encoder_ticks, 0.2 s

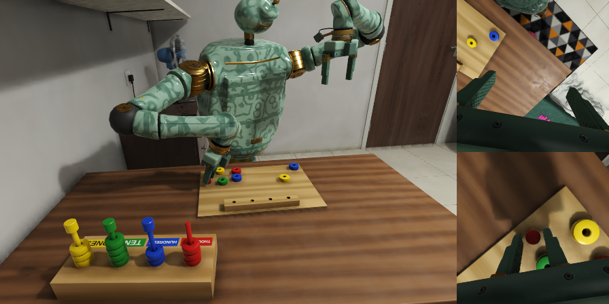R joints 76 65 -87 136 -146 127 170, 281 -296 31, -30 -23 -93, -61 79 0, 32. L joints 131 44 -85 118 -106 127 -147, 383 173 320, 0 1 -100, 0 100 1, 110. Torso joints 218. Camera 996 -588 477, -81 42 -42, 48 87 -5
2910,2784,1057,3591,389,3489,3986,32,3534,2554,1085,3396,845,3498,375,110,218

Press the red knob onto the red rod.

2900,2779,1054,3584,382,3478,3991,32,3534,2554,1085,3396,845,3497,375,110,218
